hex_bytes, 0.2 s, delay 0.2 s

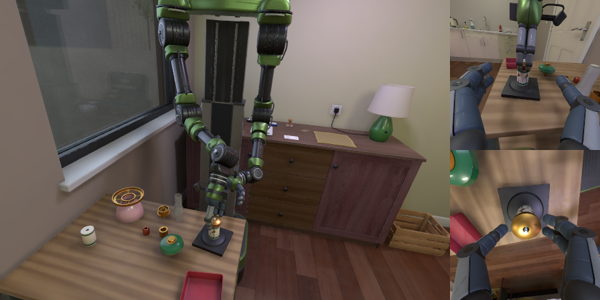R -5 558 630, 0 100 0, 36 0 93, 57, tips 0 -38 145, 12 37 147, -12 36 146. L 36 546 751, -32 0 -95, -95 0 32, 105, tips 0 62 146, 12 -61 147, -12 -61 147. Base. Camera 1420, 2 41 91, 100 -6 0

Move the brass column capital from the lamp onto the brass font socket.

800800800800800800A9E8008268008007D58008007DC8008008008008008008002A0800800800800800800800800800800800800
